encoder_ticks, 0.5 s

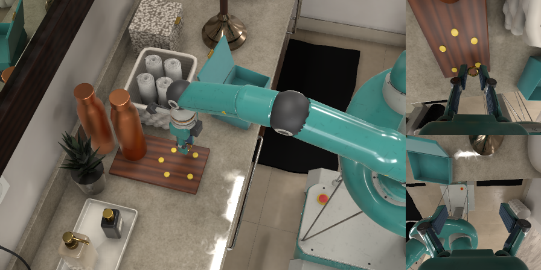R joints -5 19 83 -20 80 9, 489 -253 310, 0 0 -100, 0 -100 0, 96. L joints -4 58 62 -23 62 3, 630 170 85, 2 0 -100, -21 -98 0, 24. Torso joints 520. Camera 318 897 1385, 18 -50 -85, -96 -27 -4
1985,2267,2996,1818,2960,2156,96,2000,2703,2759,1791,2757,2083,24,520

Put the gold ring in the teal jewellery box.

1985,2267,2997,1818,2959,2156,96,1872,2666,2892,1786,2709,2244,20,520
